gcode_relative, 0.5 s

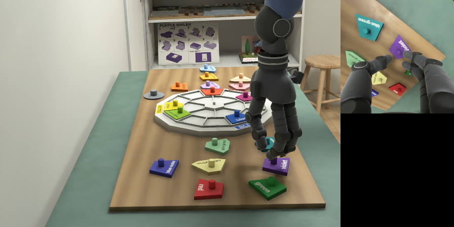R 448 204 67, 1 -1 -100, -78 62 -1, 27, tips 0 -26 177, 15 24 178, -15 23 178. Base. Camera 264 1133 510, 38 -85 -36, -92 -39 -4

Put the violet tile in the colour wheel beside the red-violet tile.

G91 G1 X-1.0 Y-1.4 Z-5.5 A0.0 B0.0 C0.0 S21.7
M100 (thumb) 0.0 5.0 0.0
M100 (index) 0.0 -4.2 0.0
M100 (middle) 0.0 -3.6 -0.2
